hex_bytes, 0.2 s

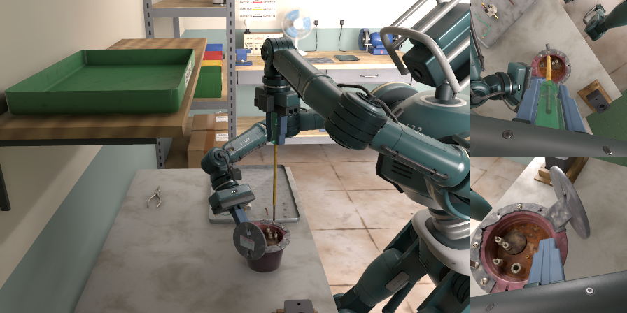R 26 603 919, 40 69 -60, -77 -10 -63, 0. L 97 369 979, 1 100 0, 62 0 -78, 23. Base. Camera 703, 0 39 92, 100 1 0

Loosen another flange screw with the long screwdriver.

800800800800800800FFF7FF7FE812800800800FF6800800800
